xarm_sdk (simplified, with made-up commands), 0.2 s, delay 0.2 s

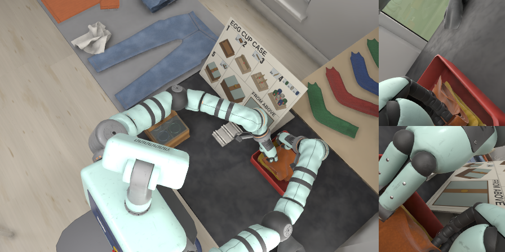R 659 -38 48, 13 4 -99, -3 100 4, 2, tips 13 35 103, 17 49 104, 3 50 105. L 578 -41 48, 14 -4 -99, -6 100 -5, 4, tips 13 -33 103, 17 -49 104, 4 -50 104. Base. Camera 87 -229 1228, 24 36 -90, 82 -57 0
right.set_servo_cartesian([659.0, -38.1, 48.1, 177.9, 7.7, -178.8])
right.set_gripper_position(20)
right.move_thumb(13.4, 34.6, 103.1)
right.move_index(17.1, 48.5, 104.4)
right.move_middle(3.3, 49.7, 104.5)
left.set_servo_cartesian([578.1, -41.1, 48.3, -177.4, 8.1, -176.4])
left.set_gripper_position(38)
left.move_thumb(12.6, -33.2, 103.0)
left.move_index(17.4, -49.0, 104.4)
left.move_middle(3.6, -49.7, 104.4)
base.move(0.0, 0.0, 0.0)

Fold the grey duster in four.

right.set_servo_cartesian([659.2, -36.5, 51.5, 177.9, 7.7, -178.8])
right.set_gripper_position(202)
right.move_thumb(12.5, 24.1, 104.3)
right.move_index(17.7, 55.1, 105.2)
right.move_middle(3.3, 55.2, 104.9)
left.set_servo_cartesian([577.9, -38.5, 51.7, -177.4, 8.1, -176.4])
left.set_gripper_position(212)
left.move_thumb(12.6, -23.0, 104.6)
left.move_index(17.9, -54.6, 105.5)
left.move_middle(3.3, -55.3, 105.0)
base.move(0.0, 0.2, 0.0)
